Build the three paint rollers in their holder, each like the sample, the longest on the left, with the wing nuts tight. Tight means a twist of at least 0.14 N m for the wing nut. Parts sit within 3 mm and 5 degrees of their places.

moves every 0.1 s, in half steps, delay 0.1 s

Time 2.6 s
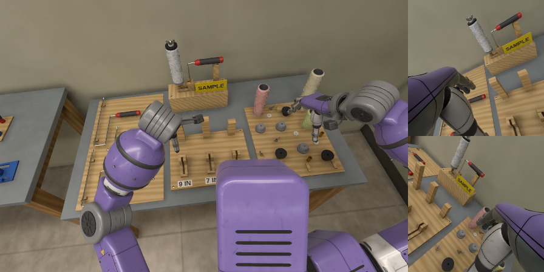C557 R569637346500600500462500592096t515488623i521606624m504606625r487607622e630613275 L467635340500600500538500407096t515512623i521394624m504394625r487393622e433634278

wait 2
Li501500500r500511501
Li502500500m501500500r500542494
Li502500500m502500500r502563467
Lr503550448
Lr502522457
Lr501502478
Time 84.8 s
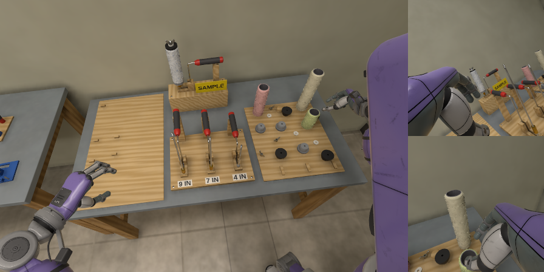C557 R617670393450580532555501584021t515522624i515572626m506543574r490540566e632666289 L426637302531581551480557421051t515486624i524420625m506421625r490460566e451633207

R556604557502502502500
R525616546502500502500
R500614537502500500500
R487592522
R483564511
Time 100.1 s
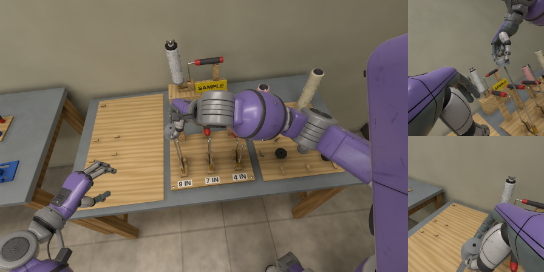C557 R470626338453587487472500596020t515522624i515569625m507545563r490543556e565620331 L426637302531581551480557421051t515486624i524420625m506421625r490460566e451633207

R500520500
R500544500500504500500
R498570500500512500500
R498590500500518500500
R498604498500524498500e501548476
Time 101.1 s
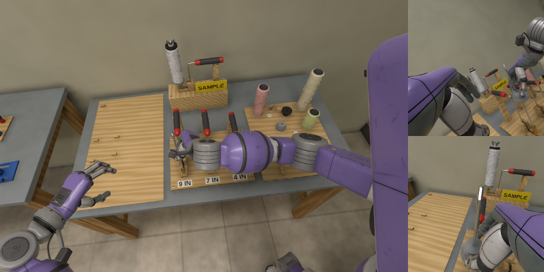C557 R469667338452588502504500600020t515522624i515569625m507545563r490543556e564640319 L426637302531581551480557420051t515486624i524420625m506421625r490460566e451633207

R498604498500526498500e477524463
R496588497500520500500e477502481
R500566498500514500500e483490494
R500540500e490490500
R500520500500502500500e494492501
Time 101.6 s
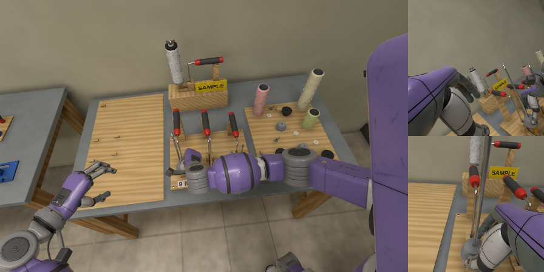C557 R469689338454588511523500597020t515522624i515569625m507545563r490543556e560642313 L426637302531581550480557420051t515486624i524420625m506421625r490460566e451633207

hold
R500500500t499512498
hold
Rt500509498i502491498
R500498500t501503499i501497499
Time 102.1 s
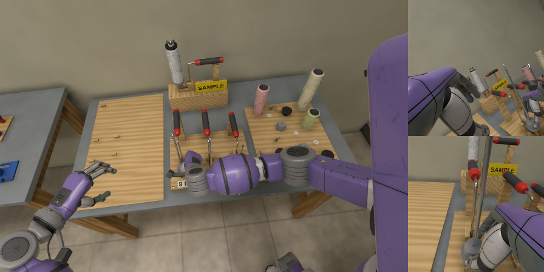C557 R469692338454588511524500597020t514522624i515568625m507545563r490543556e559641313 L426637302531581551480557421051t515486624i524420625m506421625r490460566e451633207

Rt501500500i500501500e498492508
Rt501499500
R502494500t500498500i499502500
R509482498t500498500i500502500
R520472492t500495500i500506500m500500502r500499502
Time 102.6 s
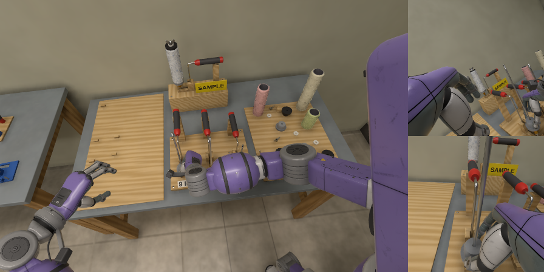C557 R469690338454588511524500597023t515520624i514571625m507545563r490543556e560640315 L426637302531581551480557421051t515486624i524420625m506421625r490460566e451633207

R535484469500504500500t500493500i500509500m500499505r500499505
R553502442500508500500i500508500m500500506r500499505
R571514423m500500506r500499505e543534501
R587518416m500500506r500499505e554534503
R598516420r500499504e563536503
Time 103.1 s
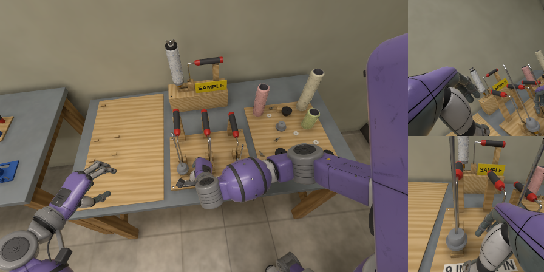C557 R480688327454588513527500596035t515513624i515580625m507544569r490542561e567645317 L426637302531581551480557421051t515486624i524420625m506421625r490460566e451633207

R607512430r500499503e571534505
R617504449e581524511
R622496474498502498500e590512517
R623488509498504498500e601496527
R619482537498506500500e611480534
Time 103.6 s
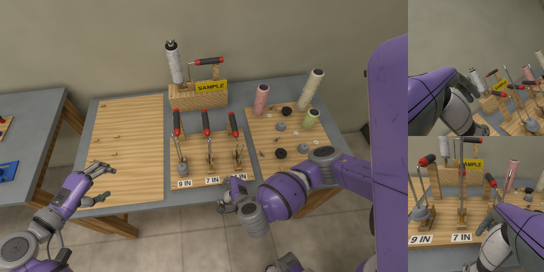C557 R510690311455588513527500596035t515512624i515581625m507544574r490540566e588652319 L426637302531580551480558421051t515486624i524420625m506421625r490460566e451633207

R609474564500508500500e613464536
R596472577500510498500e610452531
R589470590500510498500e611440527
R583470593500508500500e607434518
R582472599500508500500e604430510
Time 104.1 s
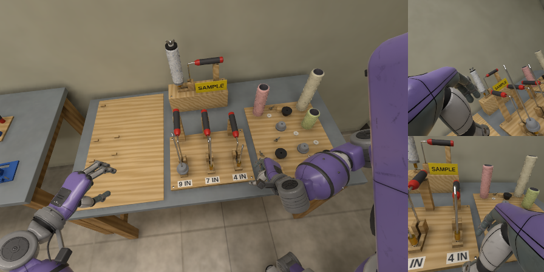C557 R540682331456588516535500594035t515512624i515581625m507544574r490540566e624638329 L426637302531581551480557421051t515486624i524420625m506421625r490460566e451633207

R578472604500510500500e594428501
R574476605500510500500e583430493
R572480607500510498500e572436488
R571486609500510500500e559444484
R571492609500510500500e548454484
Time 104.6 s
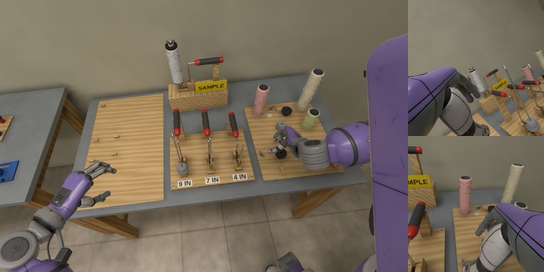C557 R558677356458588519542500591035t515512624i515581625m507544574r490540566e642623328 L426637302531581551480557421051t515486624i524420625m506421625r490460566e451633207

R572504607500510500500e536466485
R570520605502510500500e523480488
R563542597502510500500
R557566590500510498500
R535588569500510498500
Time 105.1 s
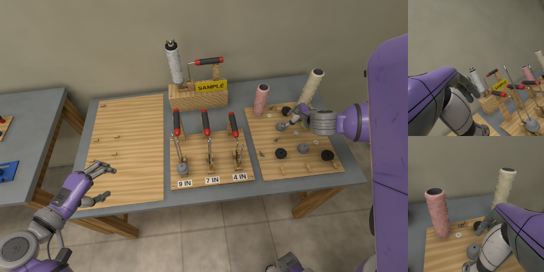C557 R577680385459588523550500587035t515512624i515581625m507544574r490540566e651616325 L426637302531581551480557421051t515486624i524420625m506421625r490460566e451633207

R515598546500510500500
R499584524
R492556511
R492532500
hold
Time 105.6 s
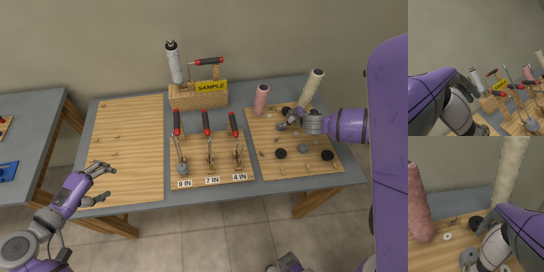C557 R581700396461588525555501584035t515512624i515581625m507544574r490540566e643626326 L426637302531581550480557420051t515486624i524420625m506421625r490460566e451633207

hold
hold
R498514498502502498500t500505500i500495500e493502505
R496526497e487510503
R496526497t500505500i500495500
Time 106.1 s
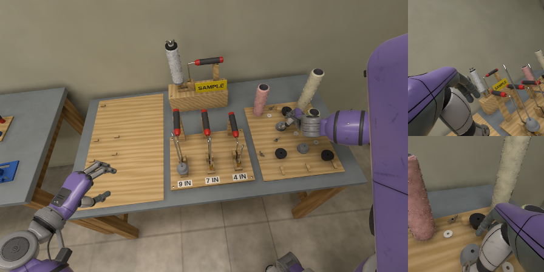C557 R581704396462588526556499583032t515515624i515578625m507544574r490540566e641627327 L426638302531581550480557420051t515486624i524420625m506421625r490460566e451633207

R498520500t500504500i500495500
R500514500t500504500i500495500
Rt500504500i500495500
Rt500504500i500495500m499500501
Rt500504500i500495500
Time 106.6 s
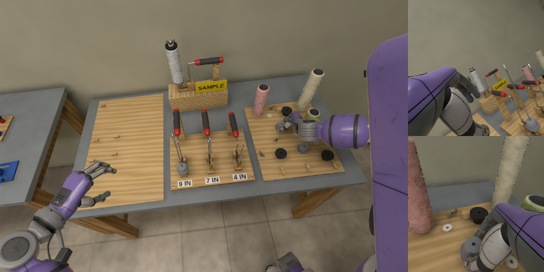C557 R580708396462588527556499583022t515521624i515571625m506544574r490540566e640629327 L426637302531581551480557421051t515486624i524420625m506421625r490460566e451633207

Rt500501500i500499500
Rt500505499i501495499m500500499
Rt501509498i502491498m500500497r500500497
R500496500t501511497i502488497
R500484500500498500500t501510498m500500497r500500497
R495466497500496500500t501511498i501488497m500500497r500500497
R472450486500492500500m500500497
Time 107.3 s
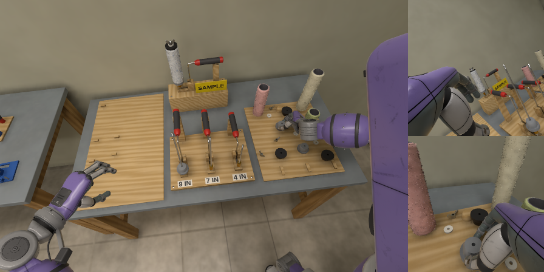C557 R580704396461588526555499584019t515523624i516569625m506544570r490540562e641627327 L426637302531581551480557421051t515486624i524420625m506421625r490460566e451633207

R447438472500486500500i501489498m500500497r500500497
R426426464500484500500
R419420458500484500500m500500497r500501497e487480516
R417420458500486500500e477482520
R419422458498488500500m500500497r500501498e471488522
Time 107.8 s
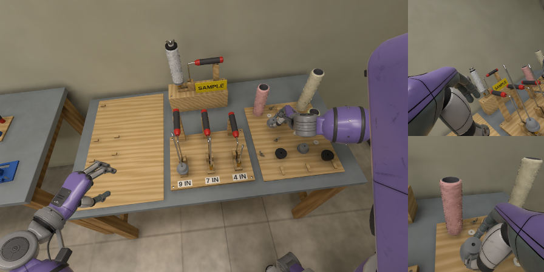C557 R563686387458588522544499590019t515523624i515569625m506544566r490541558e641624329 L426637302531581551480557421051t515486624i524420625m506421625r490460566e451633207

R417422458498488500500e463492523
R415418458500488500500m500501498r500501499e456492526
R415420458500488500500e448492526
R416424454498488500500e439492526
R414420453500488500500e431486526
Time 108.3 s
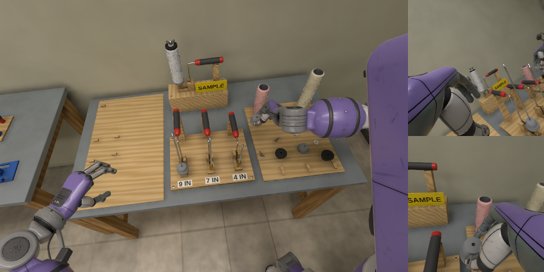C557 R539663374456588516533499594020t515523624i515569625m506545563r490542556e627620336 L426637302531581551480557421051t515486624i524420625m506421625r490460566e451633207

R416426454500486500500e430486524
R415428449500484500500e428484522
R414432441500480500500e425482517
R415440435500476500500e426480511
R419448430500474500500e429480508
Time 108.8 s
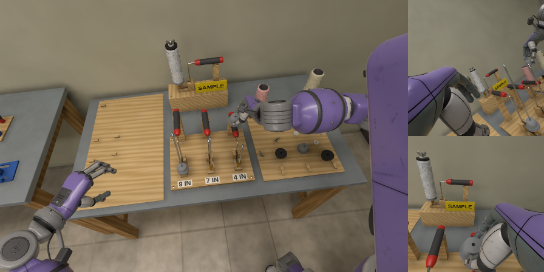C557 R518646361455589510520499598020t515523624i515569625m506545563r490542556e611617341 L426637302531581551480557421051t515486624i524420625m506421625r490460566e451633207

R419450426500466500500e436480505
R425458429498460500500e448482503
R442470445498456500500
R461484463500456502500
R483498484500468502500
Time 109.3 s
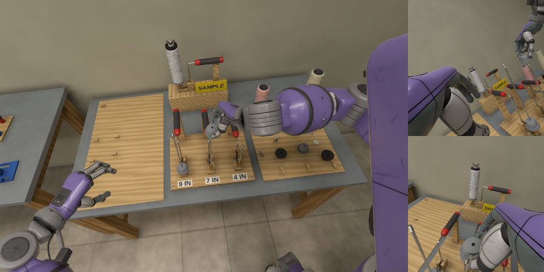C557 R499635343455589494485499599020t515523624i515569625m506545563r490542556e595612342 L426638302531581550480557420051t515486624i524420625m506421625r490460566e451633207

R495508495500480502500
R500508500
R500504500500498500500
R500500500
hold
R502500500
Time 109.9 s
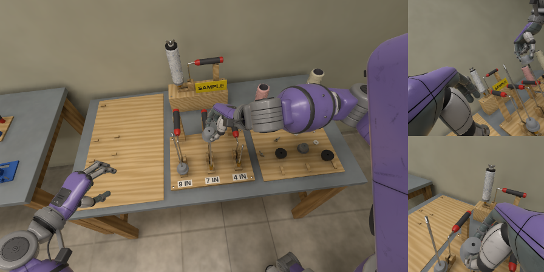C557 R498636341455589488473499596020t515523624i515569625m506545563r490542556e597613342 L426637302531581551480557421051t515486624i524420625m506421625r490460566e451633207

R504504503500500502500
R505508503499500504500
R504508501499500504500
hold
R500506500
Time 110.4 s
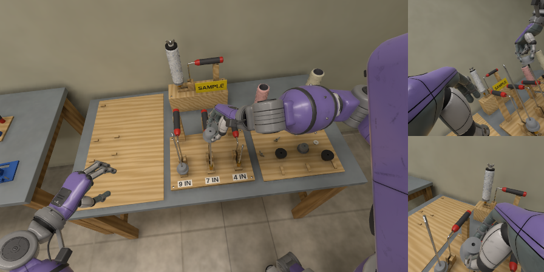C557 R499637341453587488473499596020t515523624i515569625m506545563r490542556e599614342 L426637302531581551480557421051t515486624i524420625m506421625r490460566e451633207

R500512500
R500520500
R500526500
R500540500500504500500
R498556500500510500500e497524493
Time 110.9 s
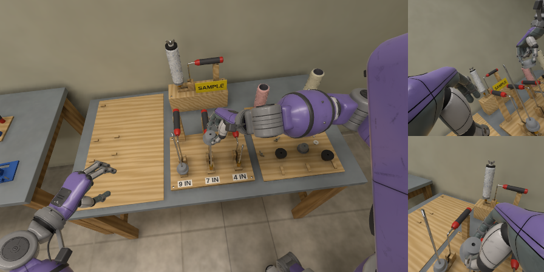C557 R498642341453588488473499596020t516523624i515569625m506545563r490542556e600616341 L426637302531581551480557421051t515486624i524420625m506421625r490460566e451633207

R498576498500520500500e488536489
R499590496500530500500e479550481
R499596496500534500500e472556476
R499598496500534500500e467556473
R499600496498534498500e466556468
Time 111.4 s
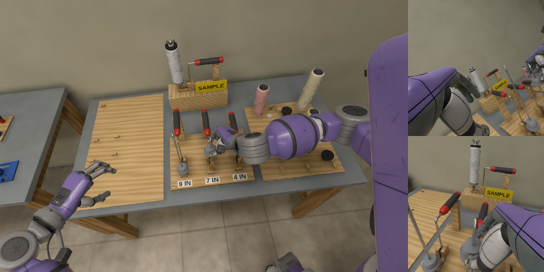C557 R498667341452588500499500600020t515522624i515569625m506545563r490542556e594630336 L426637302531581550480557420051t515486624i524420625m506421625r490460566e451633207

R499596496498534498500e464554466
R499590496500530498500e466548466
R498576498500524500500e474538470
R498556498500514500500
R500538498500506500500
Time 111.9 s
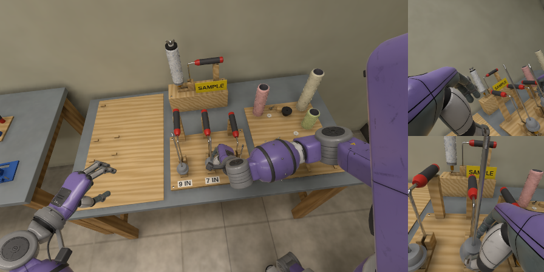C557 R498689341454588510523500597020t516523624i515569625m506545563r490542556e587642328 L426637302531581551480557421051t515486624i524420625m506421625r490460566e451633207

R500520500
hold
hold
hold
R500498500t501506499i501494499
R500496500t499500500i500499500
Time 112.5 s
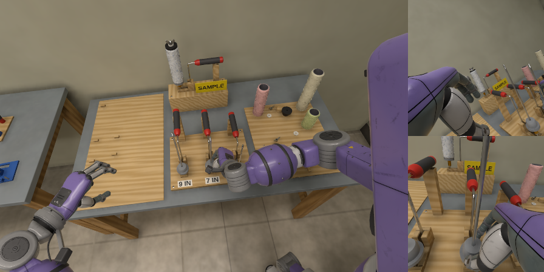C557 R498692341454588511524500597020t516523624i515569625m506545563r490542556e587643327 L426637302531581551480557421051t515486624i524420625m506421625r490460566e451633207

Rt500499500i500501500
R500496500t500499500i500502500
R506482499t500498500i500502500
R511462496t500497500i500503500
R508434493500506500500t500492500i500508500m500499504r500499504e497478516
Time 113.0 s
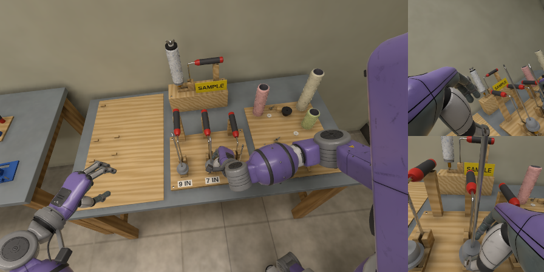C557 R499687340454588511524500597024t515519624i515572626m506545563r490542556e588642328 L426637302531581551480557421051t515486624i524420625m506421625r490460566e451633207

R504410493500510500500i500509500m500500506r500498506e482470517
R511392496500514498500i500506500m500500506r500498506e482464519
R526382501500516498500m500500506r500499505e489458522
R553388511500516500500m500499505r500500504e515460526
R579408523500514500500m500499504e545460530
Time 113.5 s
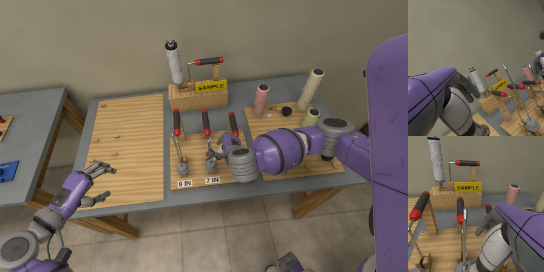C557 R503662340456588516534500594035t515513624i515580626m506544571r490540564e585634332 L426637302531581551480557421051t515486624i524420625m506421625r490460566e451633207

R601428533500514500500e576446536
R613450538498512498500e597442533
R620470539498510498500e615458516
R626486541500510498500e629470500
R625506538500510500500
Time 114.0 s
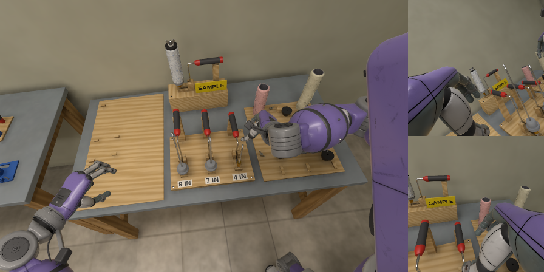C557 R532648349458588521544500590035t515512624i515580626m506543574r490540566e607622340 L426637302531581551480557421051t515486624i524420625m506421625r490460566e451633207

R625520538498508500500
R620538533498506498500
R615550528500506498500
R609566525500506500500
R603576524
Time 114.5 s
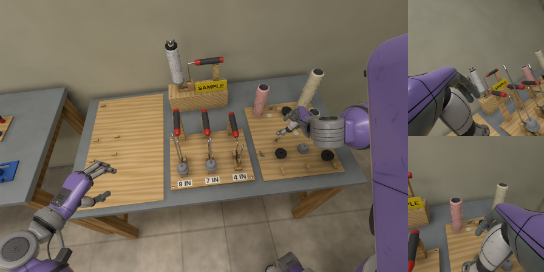C557 R564656359459588523550500587035t515512624i515580626m506543574r490540566e643617330 L426637302531581551480557421051t515486624i524420625m506421625r490460566e451633207

R598586520500504500500
R592592517
R585598514500504500500
R579600512500504500500
R571602511500504500500
